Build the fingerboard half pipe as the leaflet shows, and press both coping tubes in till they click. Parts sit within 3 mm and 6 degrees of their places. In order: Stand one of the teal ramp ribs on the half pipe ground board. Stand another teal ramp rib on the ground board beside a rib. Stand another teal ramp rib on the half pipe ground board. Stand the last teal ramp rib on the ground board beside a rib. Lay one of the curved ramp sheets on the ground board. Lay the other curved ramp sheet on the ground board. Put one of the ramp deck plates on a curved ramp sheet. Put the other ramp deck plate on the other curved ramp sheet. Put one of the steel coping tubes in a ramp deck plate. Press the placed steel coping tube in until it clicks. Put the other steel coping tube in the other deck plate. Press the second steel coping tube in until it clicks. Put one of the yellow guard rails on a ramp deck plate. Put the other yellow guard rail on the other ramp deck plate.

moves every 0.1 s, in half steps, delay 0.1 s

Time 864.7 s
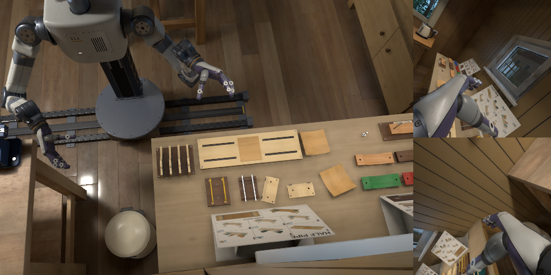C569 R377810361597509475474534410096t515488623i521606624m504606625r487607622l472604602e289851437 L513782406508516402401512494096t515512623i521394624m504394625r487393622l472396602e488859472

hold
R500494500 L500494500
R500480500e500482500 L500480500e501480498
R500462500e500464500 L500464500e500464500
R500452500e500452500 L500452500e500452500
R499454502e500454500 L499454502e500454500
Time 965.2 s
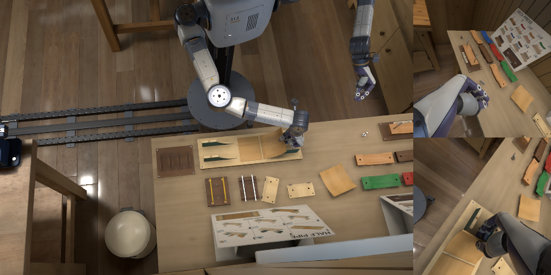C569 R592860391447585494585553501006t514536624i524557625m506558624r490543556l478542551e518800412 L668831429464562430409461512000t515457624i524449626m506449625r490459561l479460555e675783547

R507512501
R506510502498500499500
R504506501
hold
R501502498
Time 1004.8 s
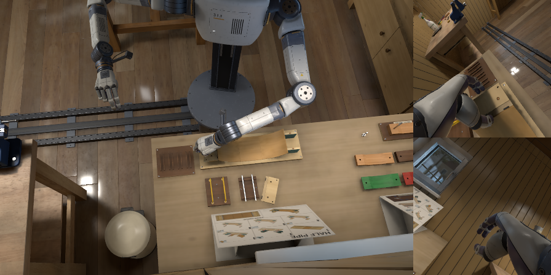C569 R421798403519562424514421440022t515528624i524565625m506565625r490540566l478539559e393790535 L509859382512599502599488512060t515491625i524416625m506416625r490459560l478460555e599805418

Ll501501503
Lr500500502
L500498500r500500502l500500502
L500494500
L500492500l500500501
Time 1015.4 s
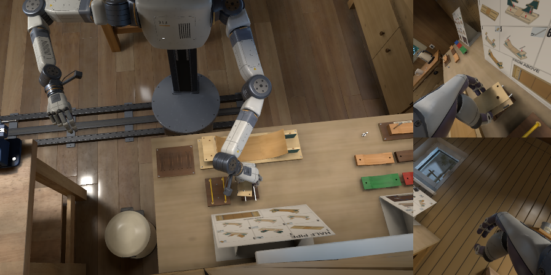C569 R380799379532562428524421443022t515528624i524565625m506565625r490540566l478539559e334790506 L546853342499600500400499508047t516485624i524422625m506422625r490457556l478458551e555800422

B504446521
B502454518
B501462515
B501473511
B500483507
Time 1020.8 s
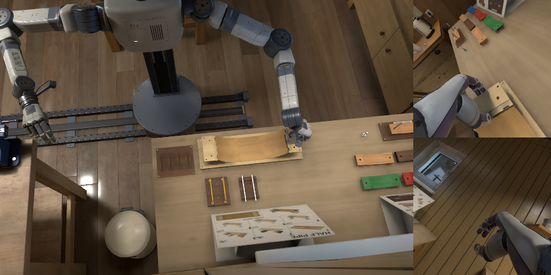C569 R364798370537562431529421445022t515528624i524565625m506565625r490540566l478539559e305790490 L605859392480598496403480489047t515485624i524423625m506422625r490457556l478458551e579798474

L497500500502500488500
L498500499502500488500
L498500499501500493500
L500502500501500496500
L500500500
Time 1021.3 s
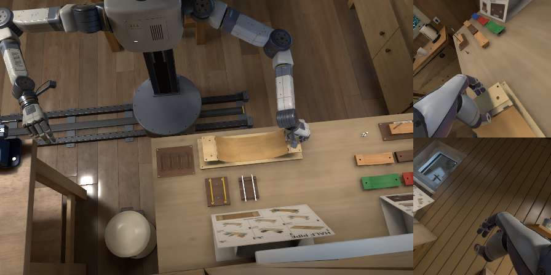C569 R363798370537562431529421445022t515528624i524565625m506565625r490540566l478539559e305790490 L604859392487599497401487489047t515484624i524422625m506422625r490457556l478458551e579799473

hold
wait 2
Lt500492499i500503500m500503499
Lt501500500i500501500m500501500
Lt500502500i500498500m500498500
Lt500504500i500496500m500496500
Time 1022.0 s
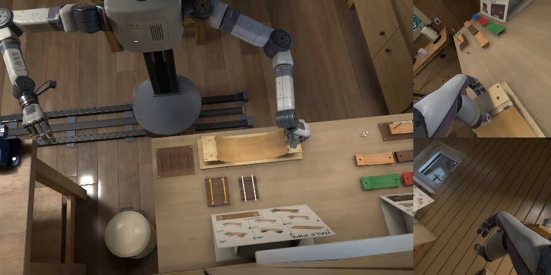C569 R364798370537562431529421445022t515528624i524565625m506565625r490540566l478539559e305790490 L604859392488599497401488489048t515485624i524422625m506422625r490457556l478458551e579799473

Lt500507500i500493500m500493500r500501502l500501501
Lt500505500i500495500m500495500r500501504l500501503
Ll500501503
Lr500501506l501502506
hold
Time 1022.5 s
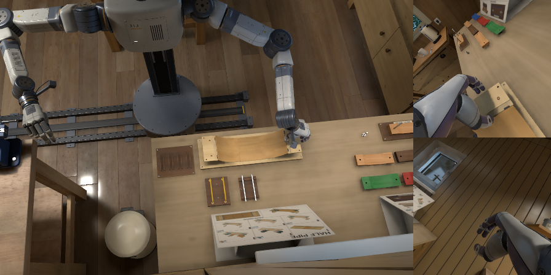C569 R364798370537562431529421445022t515528624i524565625m506565625r490540566l478539559e305790490 L604859392488599497401488489060t515491624i524416625m506416625r490458560l478459554e579799473

Lr500501505l500500503
Lr500500502l500500502
L500498500r500500502
L500496500
L500492500
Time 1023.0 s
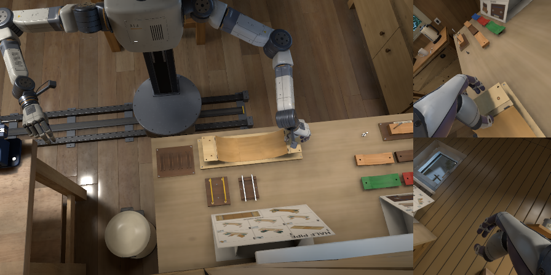C569 R364798370537562431529421445022t515528624i524565625m506565625r490540566l478539559e305790490 L604859392488599497401488489061t515491624i524416625m506416625r490459566l478461559e579799473

hold
L500496500
L500498500
hold
hold
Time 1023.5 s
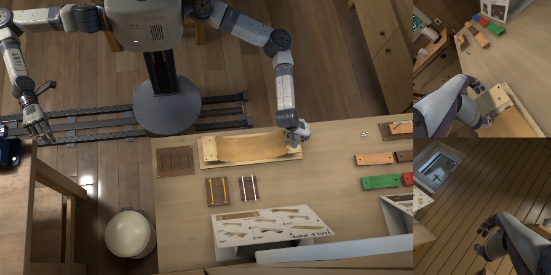C569 R364798370537562431529421445022t515528624i524565625m506565625r490540566l478539559e305790490 L604858392488599497401488489061t515491624i524416625m506416625r490459566l478461559e579798473

L500496500
L500492500
L500486500
L500482500
L502478501
L500480503498498499500
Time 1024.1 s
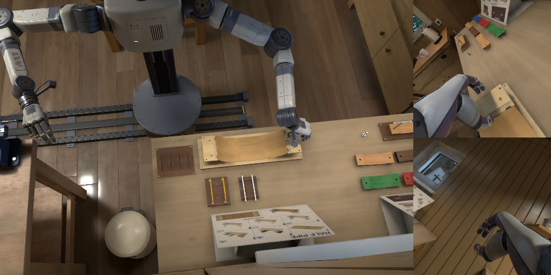C569 R364798370537562431529421445022t515528624i524565625m506565625r490540566l478539559e305790490 L604855392488599497401488489061t515491624i524416625m506416625r490459566l478461559e579798473

L500484500
L500490500500500500500
hold
L500498500
hold
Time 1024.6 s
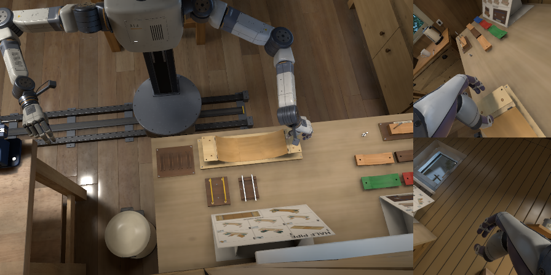C569 R364798370537562431529421445022t515528624i524565625m506565625r490540566l478539559e305790490 L604852392488599497401488489061t515491624i524416625m506416625r490459566l478461559e580797474

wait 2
Li500499500m500501500
Lt500505501i498494501m499511497
Lt500512501i495486501m499532479
Lt500518499i494483499m500538461
Lt500516498i494486498m501526457
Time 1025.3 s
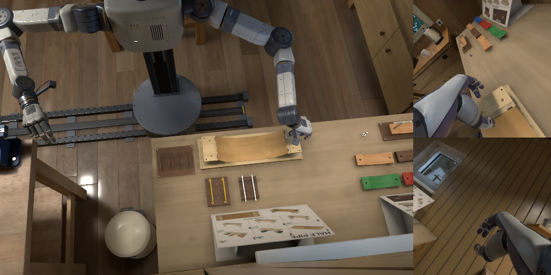C569 R364798370537562431529421445022t515528624i524565625m506565625r490540566l478539559e305790490 L604852392488599497401488489063t515500625i521405626m505439613r490459566l478461559e580797474

Li496493498m501510471
Lm501501489
Lm500501495
hold
L495500496t500485501i499511501
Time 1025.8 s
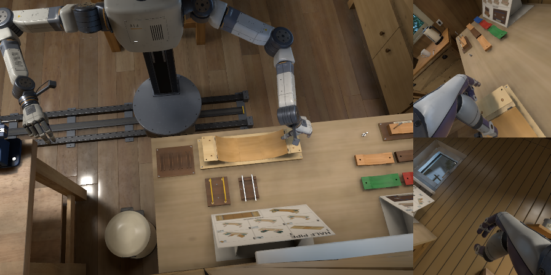C569 R364798370537562431529421445022t515528624i524565625m506565625r490540566l478539559e305790490 L604852392488599497401488489072t515512623i516395624m506456575r490459566l478461559e580797474

L487496487497500500500t500483500
L472494471492498501500t500485497i500513499
L455490454487498500500t500490492i500512490e491498477
L437494438483498499500t501488484i501514483
L425498425480498499500i501511485
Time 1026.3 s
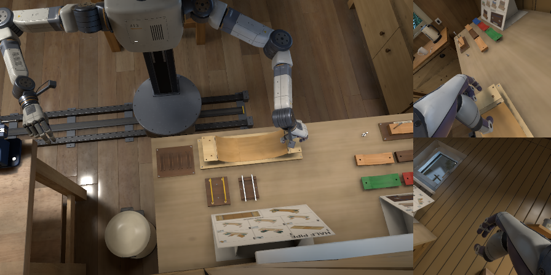C569 R364798370537562431529421445022t515528624i524565625m506565625r490540566l478539559e305790490 L598850385488599490401487489041t515492619i515415620m506457574r490459566l478461559e579797471

L420512418477498499500t501489490i501510491
L420522418477498499500t500490497i501510498
L422532419477496499500t501490499i502512500
L423542423479496501500t500497499i500501499
L426550426479498501500t500493497i501506497m500500498r500500498l500500499
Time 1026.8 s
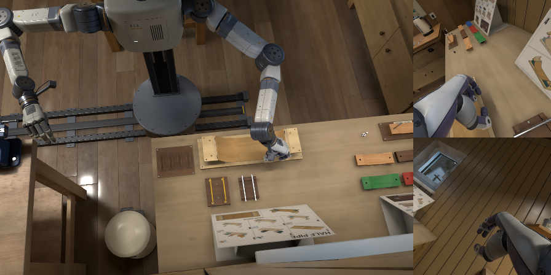C569 R364798370537562431529421445022t515528624i524565625m506565625r490540566l478539559e305790490 L578855364490595471402486489016t517475607i517433608m506457574r490459566l478461559e571803458

L429558428478498498500t500497500i500503500m500500501r499500500l500500501
L436558436480498499500t500500499i501507499m500500499r500500499l501500500e451530456
L448554447483498499500t501492497i502514495m500500498r500500498l501499498
L461542460486498498500t501499500i500501500m500500501r500500501l501500500
L474530475t501493499i501505499m500500499r500500499l500500499
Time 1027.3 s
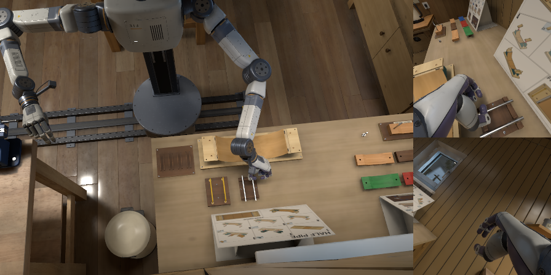C569 R363798370537562431529421445022t515528624i524565625m506565625r490540566l478539559e305790490 L562869347491589456402484489004t517469604i519443604m506457572r490459564l479460558e558811447

L486516488496500499500t500502502i498493504m500500502r500500502l500500502
L497506495i499495502l500500501
Lt500503502
hold
hold
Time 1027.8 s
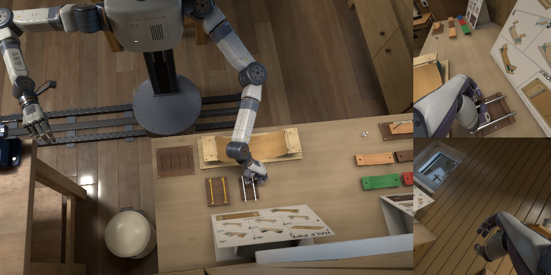C569 R364798370537562431529421445022t515528624i524565625m506565625r490540566l478539559e305790490 L559871344491588453402485490008t518470607i518436608m506457574r490460566l479461559e554813444

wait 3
L500502500
L500506497
L499512494500498500500
L501518493
L499522492500498500500
L500524490500498500500
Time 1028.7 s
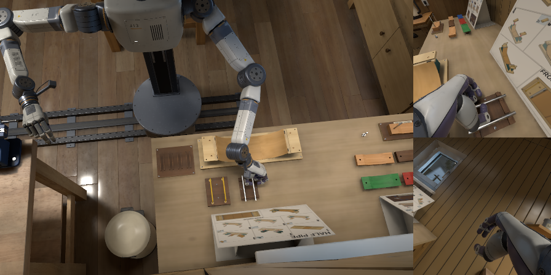C569 R364798370537562431529421445022t515528624i524565625m506565625r490540566l478539559e305790490 L559874343492588453402485489008t518470607i518436608m506457574r490460566l479461559e552814443

L500522490
L501520493500498500500
L499514494
L500508497
L500504497
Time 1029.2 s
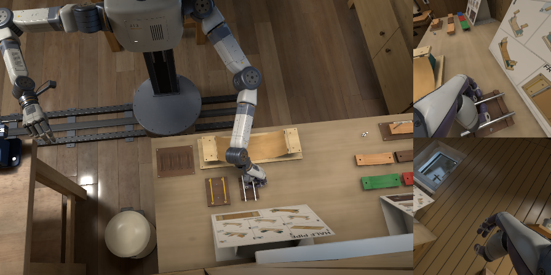C569 R364798370537562431529421445022t515528624i524565625m506565625r490540566l478539559e305790490 L559879341492588453402485487008t518470607i518436608m506457574r490460566l479461559e548816441

hold
hold
Lt500495500i501505500
hold
hold
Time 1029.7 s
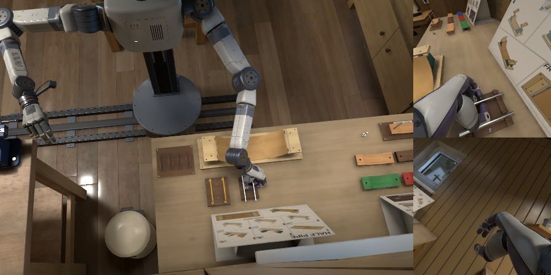C569 R364798370537562431529421445022t515528624i524565625m506565625r490540566l478539559e305790490 L559879341492588453402485487005t518468607i518438608m506457574r490460566l479461559e547816441

Li500505500
Li500505500
Lt500499499i500505500
Lt500498500i501505500
Lt500497500i500502500
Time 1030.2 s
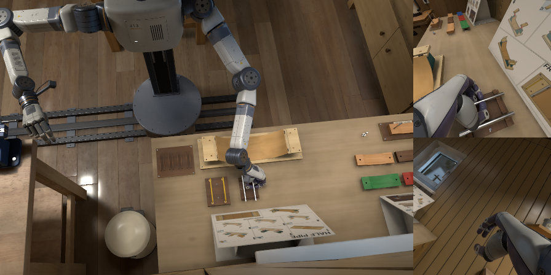C569 R364798370537562431529421445022t515528624i524565625m506565625r490540566l478539559e305790490 L559879341492588453402485487000t518465606i519445608m506457574r490460566l479461559e547816441

Lt500500499i500501499
Lt500498498i500503498m500499498r500500497l500500498
Lm500500497
Lt501497498i501504498m500500497r500500497l501500497
Lm500500497r500500497
Lt500497499m500500497r500500497l501499498
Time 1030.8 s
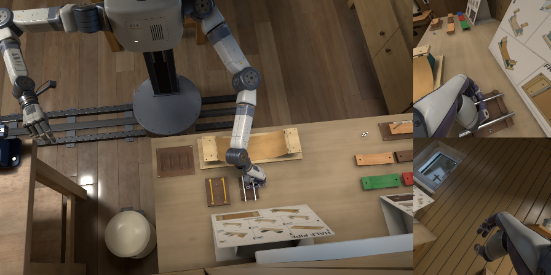C569 R364798370537562431529421445022t515528624i524565625m506565625r490540566l478539559e305790490 L559879341492588453402485487000t518464606i519446608m506457571r490460563l479461557e548816441

Lm500500497r500500497l500500498
Lt500498500i500502499m500500497l500500498
L500498500r499499499l500499499
L500494500m500499500
L499486502t500498499
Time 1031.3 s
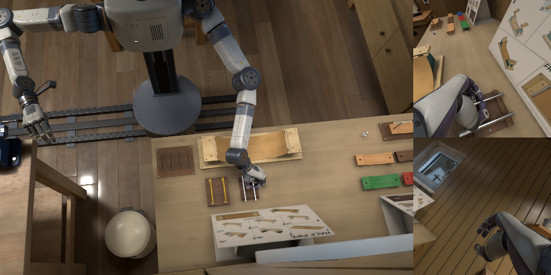C569 R364798370537562431529421445022t515528624i524565625m506565625r490540566l478539559e305790490 L559879341492588453402485487000t518464606i519446608m506456567r490459560l479460554e548816441

L493476505
L486468514
L474460525
L458456541e538488526
L444454555e540488530
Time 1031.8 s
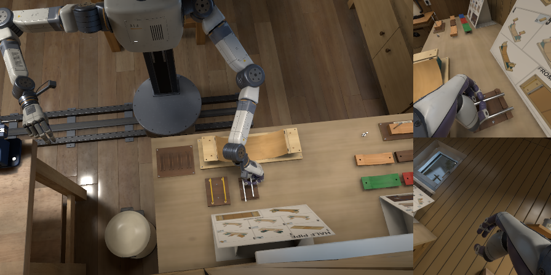C569 R364798370537562431529421445022t515528624i524565625m506565625r490540566l478539559e305790490 L555872344492588453402485487000t518464606i519446608m506456567r490459560l479459554e552815443

L432456566e536492532
L426462571500502500500t500497499i501504499e528498529
L423468571i501504498m500500499
L422472573r500499499l500500499
L422474573t500495498i500505497m500500498r500499498
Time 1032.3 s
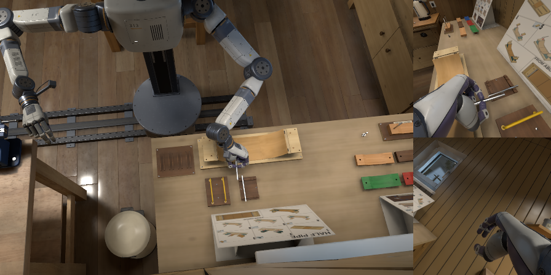C569 R364798370537562431529421445022t515528624i524565625m506565625r490540566l478539559e305790491 L538861361492588453402485488000t518464607i519446608m506456567r490459560l479459554e560813450

L420480574502502501500l500500498
L427488569m500500498e497510503
L437494560e493510499
L452500546e491510498
L466506529
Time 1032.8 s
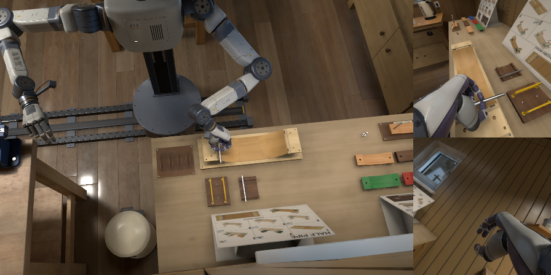C569 R364798370537562431529421445022t515528624i524565625m506565625r490540566l478539559e305790490 L520857379491588453402484489000t518464607i519446608m507456565r490458558l478459552e560816452

L482506516
L492504506t501497498i501503498m500500501
Lm500500502r500500501l501500501
Ll501500502
L500500500t500497499m500500502r500501502
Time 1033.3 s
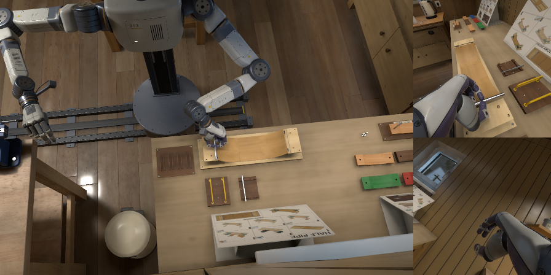C569 R364798370537562431529421445022t515528624i524565625m506565625r490540566l478539559e305790490 L516858382491588453402484489000t518464606i519446608m507456566r490458558l479459553e559818452

hold
hold
hold
L500502500
L500506500
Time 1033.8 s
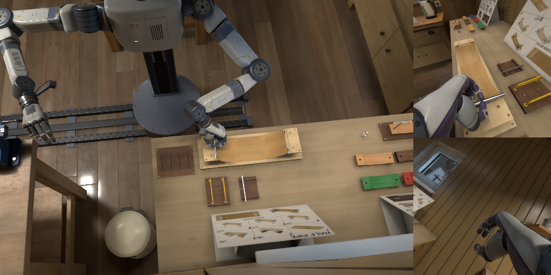C569 R364798370537562431529421445022t515528624i524565625m506565625r490540566l478539559e305790490 L516858382491588453402484489000t518464607i519446608m507456567r490459560l479459554e559818452

L499512502
L500514503
L500514503
L502512501
L500510500
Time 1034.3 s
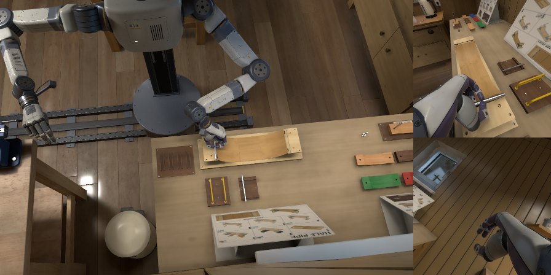C569 R364798370537562431529421445022t515528624i524565625m506565625r490540566l478539559e305790490 L516861382491588453402484489000t518464607i519446608m507456567r490459560l479459554e559819453

Lt500498499i500502499m500500501
Lt500499500i500501500m500500501
Lt500501500i500499500m500500499
Lt500504500i500497500m500500499
L500500500t500506501i500494499
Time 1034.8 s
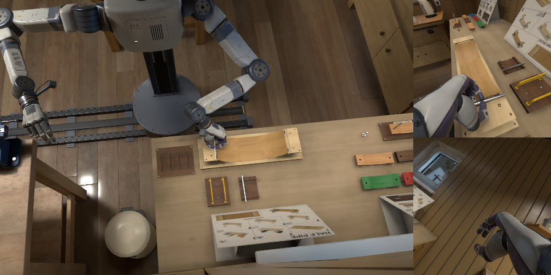C569 R364798370537562431529421445022t515528624i524565625m506565625r490540566l478539559e305790490 L516862382491588453402484489000t518465607i519446609m507456567r490459560l479459554e558819453

Lt500504500i499493500m500500503r500500502l500500502
Lt500501500i499495500m500501505r500501504
Lt500499499m500500505r500501505l500500503
Lm500500504r500501503
Lr500500502
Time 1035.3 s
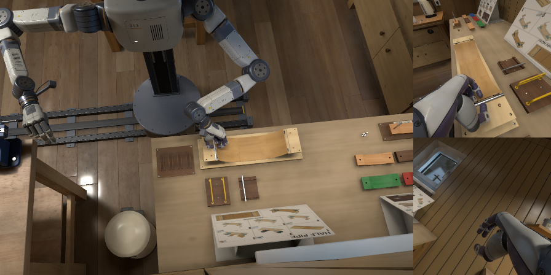C569 R364798370537562431529421445022t515528624i524565625m506565625r490540566l478539559e305790490 L516862382491588453402484489006t518468607i518438608m507456572r490460564l478459557e558819453

L500498500l500501501
Lm500500501
L500496500
Ll500500501
hold
Ll501500501
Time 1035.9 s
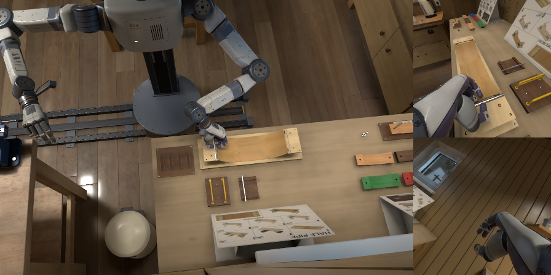C569 R364798370537562431529421445022t515528624i524565625m506565625r490540566l478539559e305790490 L516862382491588453402484489005t518468606i518438608m507456574r490460566l478460558e558819453

Ll501501501
hold
L500498500500500497500
L498496499501500493500
L496496499502500488500
L496496499503502484500
L496496499503502481500
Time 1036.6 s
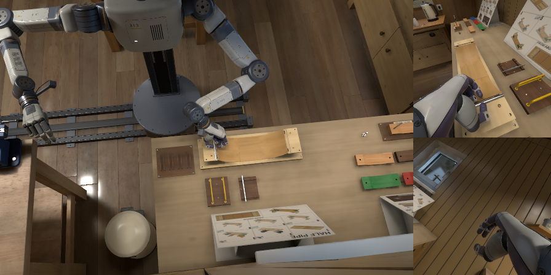C569 R364798370537562431529421445022t515528624i524565625m506565625r490540566l478539559e305790490 L516861382495588454401489489005t518468606i518438608m507456574r490460566l479461560e557819451

L498496499501500483500
L498496499500500490500
L500498500501500496500
hold
hold
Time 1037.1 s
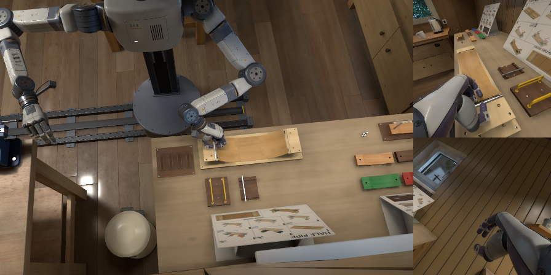C569 R364798370537562431529421445022t515528624i524565625m506565625r490540566l478539559e305790490 L516860382505589455401500490005t518468606i518438608m507456574r490460566l479461560e554819448

Lt500495500i500505500
hold
Li501506500
Li501506499
Lt500499500i501506499
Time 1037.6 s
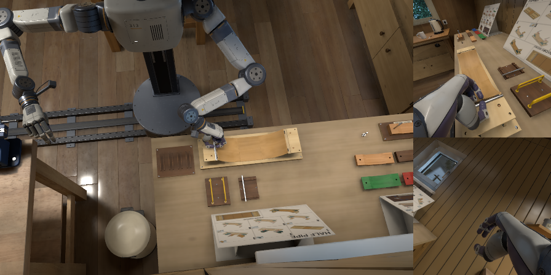C569 R364798370537562431529421445022t515528624i524565625m506565625r490540566l478539559e305790490 L516860382505589455401500490000t518463606i519444608m507456574r490460566l479461560e554819448

Lt500503500i500501500
Lt501497497i501505497m500500499r500500499l500500499
Lt500497500i500501500m499500500r500500501l500500499
Ll500499500
Lt500497501m500500501r500500501l500500501
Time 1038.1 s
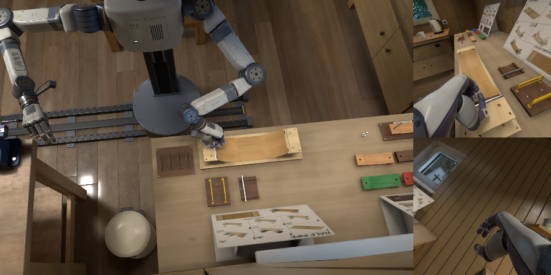C569 R364798370537562431529421445022t515528624i524565625m506565625r490540566l478539559e305790490 L516860382505589455401500490000t518462606i519449607m506456574r490460566l479461559e554819448

Lt500496500
Lt501496497i501505497m500500499r500500499l500500499
Lt500498499i500503499m500500497r500500497l501500497
hold
L500504500m500500497r500500497l500500497
L500506500t500498499m500500497r500500497
L500510500m500500497r500499498l500499498
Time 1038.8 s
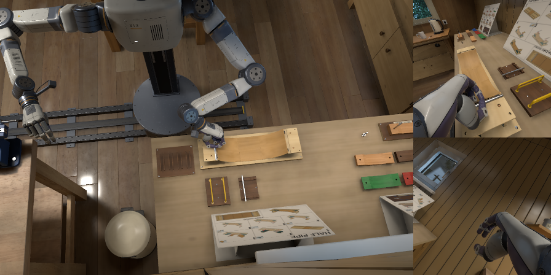C569 R364798370537562431529421445022t515528624i524565625m506565625r490540566l478539559e305790490 L516860382505589455401500490000t518460606i519449608m506456571r490460564l479461557e554819448

L500512500r500499498
L500514500e501498498
L502516501t500495497i501505496
L503518500t502487492i503513491
L503518500t503480487i504519486m500500498r500499498l500500499
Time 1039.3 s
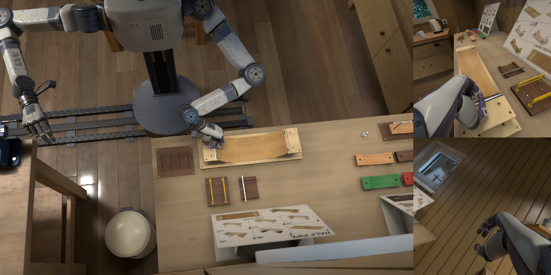C569 R363798370537562430529421445022t515528624i524565625m506565625r490540566l478539559e305790490 L516862382505589454401500490000t518460605i519449607m507456568r490459561l479460555e554819448

L503518500t503479487i505519486m500500497l500499498
Lm500500497r500499497
Lm500500497l500499498
Lm500499498r500499498l500499498
Lm500499498r499499498
hold
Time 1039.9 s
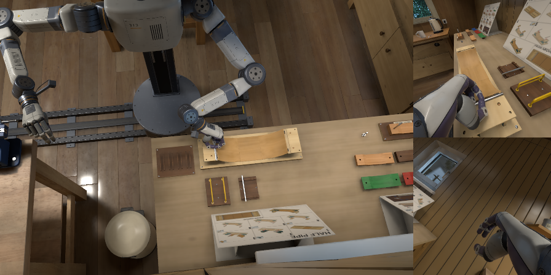C569 R363798370537561430529421446022t515528624i524565625m506565625r490540566l478539559e305790490 L516862382505589454401500490000t518459604i520450606m507456564r490458557l478458552e554819448

hold
L502512501
L503506500
L505494497
L509482492i504518486
L522472477500500503500t502487492i503511491m500500502r500500502l501501501
L533470460499500504500t500500499i500498497m500500504r501503504l501501503
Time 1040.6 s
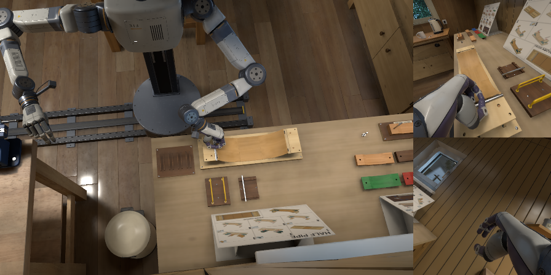C569 R364799370537562431529421445022t515528624i524565625m506565625r490540566l478539559e305790490 L517861381505589455401500490000t518458605i519450607m507455563r490457556l478458551e555818448

L551484438499500507500t500510501i499488500m500502508r501503507l501502504
L561504426498500509500t500512503i498487501m500501509r500501507l501502507e511478499
L572522417500500510500r500500505
L572534414498500509500t500505501m500500502r500499503l500501504
L570546415497500510500m499500501
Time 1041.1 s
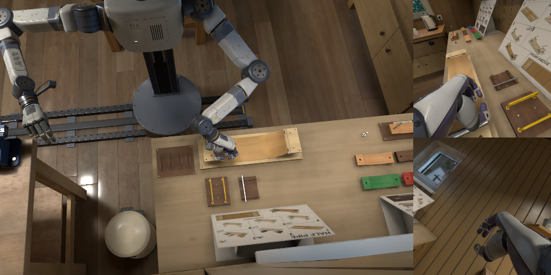C569 R364798370537562430529421446022t515528624i524565625m506565625r490540566l478539559e305790490 L529859366499589455401494490007t518469607i518437608m507457573r490460565l479461558e557813447

L566550420497500510500
L560546431498500509500t500500499
L550536440499500507500e477498478
L535524458e481494482
L522514474497500503500
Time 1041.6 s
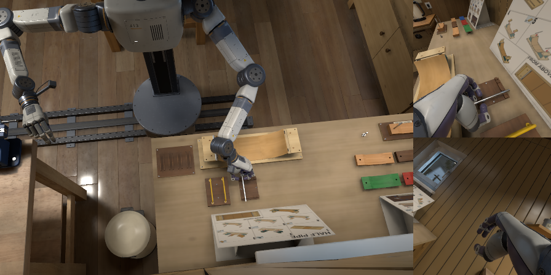C569 R364798370537562431529421445022t515528624i524565625m506565625r490540566l478539559e305790490 L545870346492588454402486489009t518470606i518436608m506457574r490459566l479461560e552814443

L510508488
hold
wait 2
L500500500
hold
hold
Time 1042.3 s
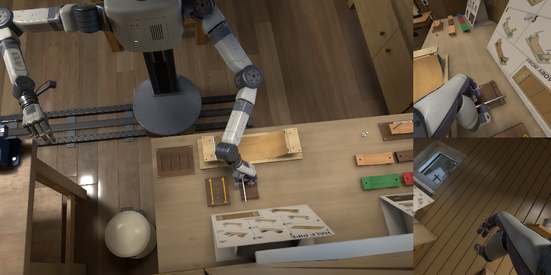C569 R364798370537562431529421445022t515528624i524565625m506565625r490540566l478539559e305790490 L548872343491588453402484490008t518470606i518436608m506457574r490459566l479461560e550814441

L500502497
L500506497
L499512494
L499516494
L501520493
L501524493
